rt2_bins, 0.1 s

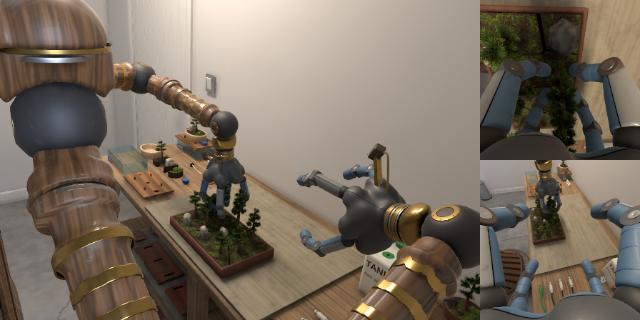R 533 -394 336, 23 91 -34, 63 -41 -66, 132, tips 0 -76 179, 76 0 179, 0 76 179, -76 0 179. L 584 49 93, 6 1 -100, 70 72 4, 48, tips 0 34 179, 34 0 179, 0 -33 179, -33 0 179. Base. Camera -12 -808 690, 56 74 -38, 81 -58 6

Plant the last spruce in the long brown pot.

0 128 128 128 128 128 128 82 128 128 128 128 128 128 128 128 128 128 128 128 129 127 129 128 128 128 159 128 131 128 131 128 128 128 125 128 125 128 128 128 128 128
